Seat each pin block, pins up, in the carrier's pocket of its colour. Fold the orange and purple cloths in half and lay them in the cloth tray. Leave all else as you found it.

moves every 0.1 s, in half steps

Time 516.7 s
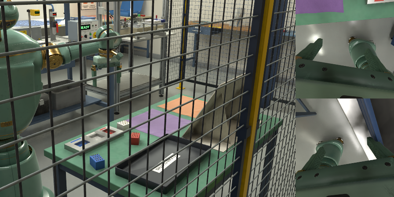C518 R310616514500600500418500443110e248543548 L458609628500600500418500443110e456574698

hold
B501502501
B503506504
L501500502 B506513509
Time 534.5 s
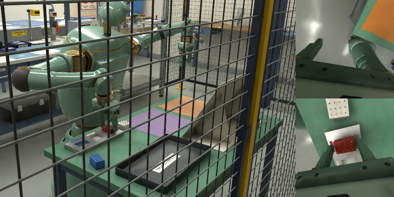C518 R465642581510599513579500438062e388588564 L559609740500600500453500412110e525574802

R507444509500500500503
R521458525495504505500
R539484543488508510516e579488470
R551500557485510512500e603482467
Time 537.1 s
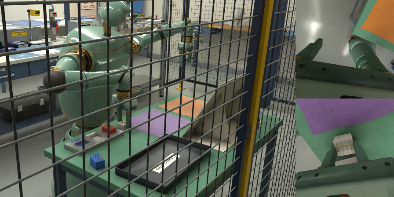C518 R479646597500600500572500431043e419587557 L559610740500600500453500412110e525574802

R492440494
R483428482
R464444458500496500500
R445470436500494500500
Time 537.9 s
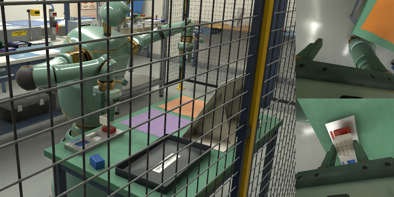C518 R463632577501600500576500436043e391586563 L559609740500600500453500412110e525574802

R451520443498496501500
R470530465
R485534481501498502500
R494530493500498500500
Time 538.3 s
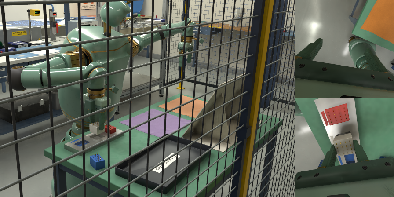C518 R454638566500600500578500438043e382588566 L559609740500600500453500412110e525574802

R498518499
R498506501
hold
hold
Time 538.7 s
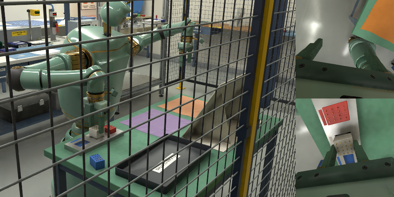C518 R454640566500600500579500438043e382589567 L559609740500600500453500412110e525574802

R498504501
R498510501498500501500
R498516501
R498518501
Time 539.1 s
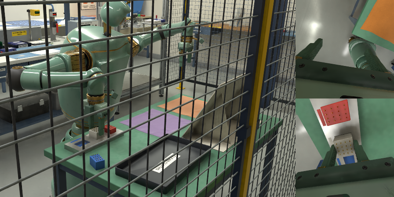C518 R454643566500600499579500438043e382589567 L559609740500600500453500412110e525574802

R498516501
R498514501
R500508500
hold
hold
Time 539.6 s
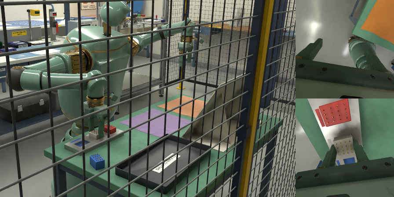C518 R454645566500600500579500438043e382589567 L559609740500600500453500412110e525574802

R498506501500500500513
hold
hold
R500498500
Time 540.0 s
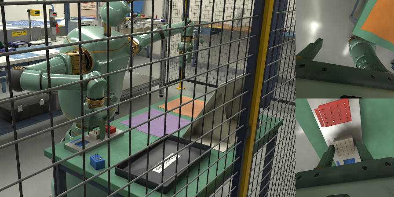C518 R454646566500600500579500438056e381589567 L559610740500600500453500412110e525574802

R500494500
R500484500
R500468500
R500452492500502500500
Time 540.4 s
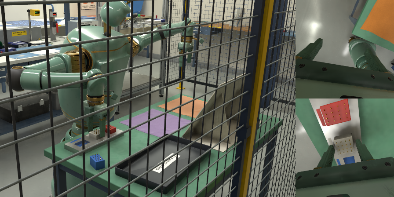C518 R454642566500600500579500438056e381589567 L559609740500600500453500412110e525574802

R502448477500504500500
R506466446500508500500
R509490419500514500508
R511502404500518500500
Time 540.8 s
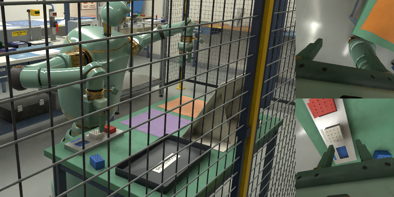C518 R455635556500600500575500434061e384588566 L559609740500600500453500412110e525574802

R513504397500518500516
R513504395500518500500
R513504395498518501511
R511504397498518501500
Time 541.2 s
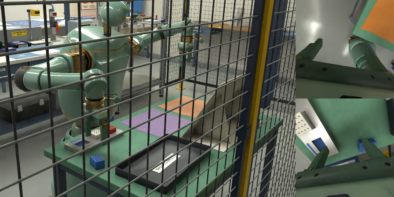C518 R458636533500600501565501424088e392587562 L559609740500600500453500412110e525574802

R511502404498516499500e549492482
R509502427498512499500e540488487
R506500453496508499500
R502500477496504501500
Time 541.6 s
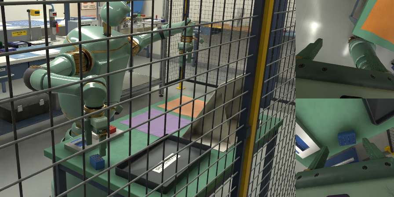C518 R460637518500600501558501419088e401586559 L559610740500600500453500412110e525574802

hold
hold
hold
R500510500500504500496
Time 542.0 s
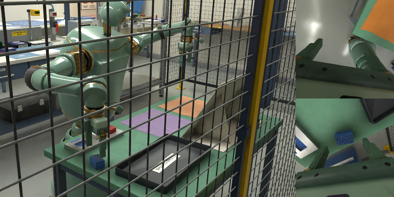C518 R460637517500600500558500418088e402585559 L559609740500600500453500412110e525574802

R502522501500506500490
R502534501
R502538501499504498496
R501534502
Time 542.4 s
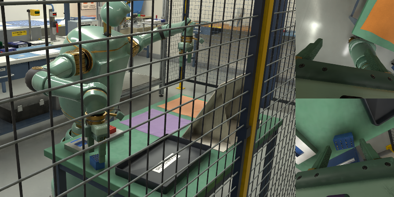C518 R461644517500600500555500416074e402587559 L559610740500600500453500412110e525574802

R501526502500500500488
R500514500
R500504500500500500478
hold
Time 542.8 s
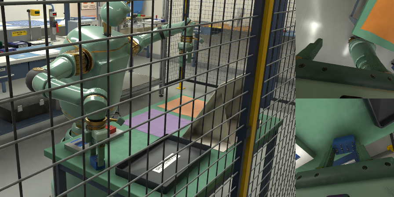C518 R461647517500600500554500416051e402588559 L559609740500600500453500412110e525574802

R498498501500502500500
hold
hold
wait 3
R501498502
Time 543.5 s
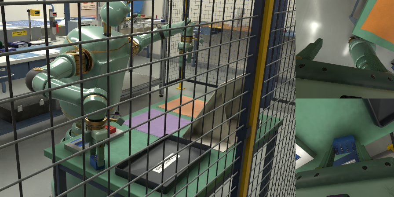C518 R461647517500600500554500416051e402588559 L559609740500600500453500412110e525574802

hold
hold
hold
R498482501
R499464502
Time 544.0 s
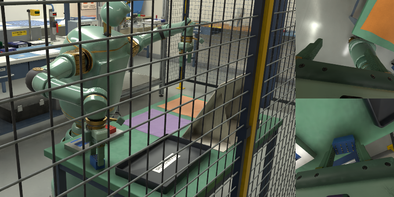C518 R461646517500600500554500416051e402587559 L559610740500600500453500412110e525574802

R494442508
R490430515500502500500
R489444520500516500500
R487470522500528500500
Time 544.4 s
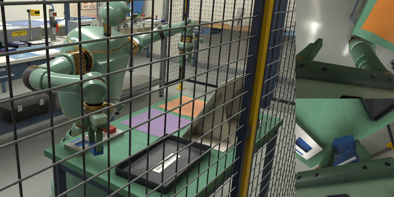C518 R460634520501600500550499413051e399585560 L559609740500600500453500412110e525574802

R487488527502534499500
R485492529502536499500
R482496532501536502500
R480498534500536500500
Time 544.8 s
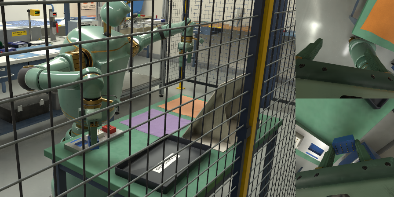C518 R456632526500600499525499403051e394586561 L559609740500600500453500412110e525574802

R479498537502536499500
R479498535502536499500
R480500534502536499500
R480500534502536499500
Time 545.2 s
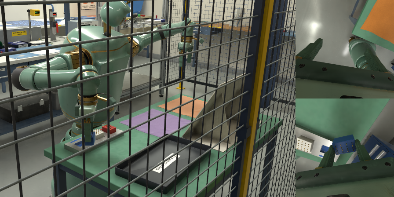C518 R452632533501600500498500400051e387587564 L559609740500600500453500412110e525574802

R481498536500536500500
R481498536501536502500
R480500534502536501500
R480500534502534499500e475510513
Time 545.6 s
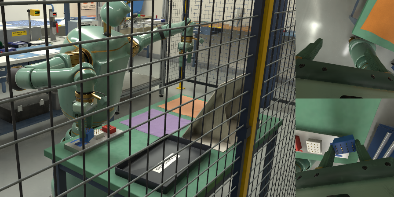C518 R448632541500600500471500404051e381588567 L559609740500600500453500412110e525574802

R480500534502536499500e475510513
R482500532502536499500e477508513
R483504528500534500500e481504514
R486510525500532500500e484504511
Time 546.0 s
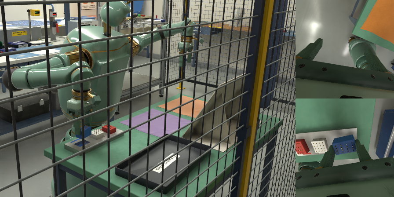C518 R444633547500600500447500415051e376590570 L559609740500600500453500412110e525574802

R489520522500522500500
R490526517500510500500
R492530510
R497528503
